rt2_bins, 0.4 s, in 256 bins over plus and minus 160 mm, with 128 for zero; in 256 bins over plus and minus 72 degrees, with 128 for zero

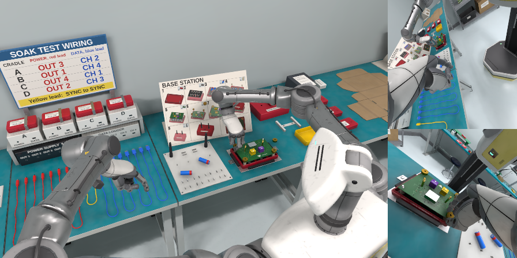R 640 -233 55, 0 0 -100, -98 18 1, 14, tips 16 34 134, 26 63 135, 7 64 136, -11 47 60. L 512 322 230, 0 14 -99, -6 99 14, 0, tips 27 -85 102, 31 -119 131, 6 -44 70, -11 -41 63. Base. Camera -113 455 998, 65 -40 -65, -54 -84 -1

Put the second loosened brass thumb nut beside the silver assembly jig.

0 128 127 127 128 128 128 255 127 127 128 129 129 129 128 129 128 128 128 128 128 128 128 128 128 128 255 128 128 128 128 128 128 128 128 128 128 128 128 128 128 128
